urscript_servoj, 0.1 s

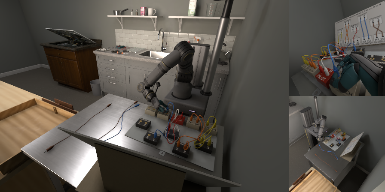R joints -12 38 -52 127 87 100 -84, 372 5 156, -23 86 -47, 97 26 0, 1, tips 15 29 89, 15 47 92, 5 38 53. Torso joints 548. Base. Camera 1025 187 621, -78 -40 -49, -47 88 1
servoj([-0.2088, 0.6689, -0.9023, 2.2202, 1.5214, 1.7369, -1.4736])
rq_move(251)
set_thumb([0.015, 0.029, 0.089])
set_index([0.015, 0.047, 0.092])
set_middle([0.005, 0.038, 0.053])
set_torso([0.548])
set_base([0.000, 0.000, 0.0000])

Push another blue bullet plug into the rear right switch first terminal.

servoj([-0.2090, 0.6706, -0.9021, 2.2213, 1.5215, 1.7358, -1.4760])
rq_move(255)
set_thumb([0.017, 0.042, 0.083])
set_index([0.018, 0.034, 0.083])
